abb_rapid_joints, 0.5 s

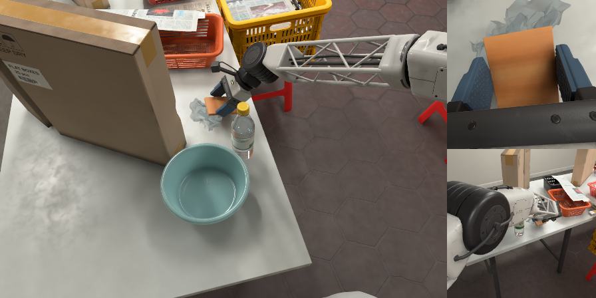R joints 15 43 30 49 58 46 85, 1205 -200 806, 53 49 -69, 68 -74 -1, 69. Camera 831 368 1597, 30 -45 -84, -87 -49 -4
MoveAbsJ [15.1,43.0,29.5,49.3,57.9,46.3,84.9], vmax, fine, tool0;
g_MoveTo 68.8;

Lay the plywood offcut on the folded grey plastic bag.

MoveAbsJ [12.8,47.9,23.2,46.4,41.1,51.1,95.9], vmax, fine, tool0;
g_MoveTo 58.8;
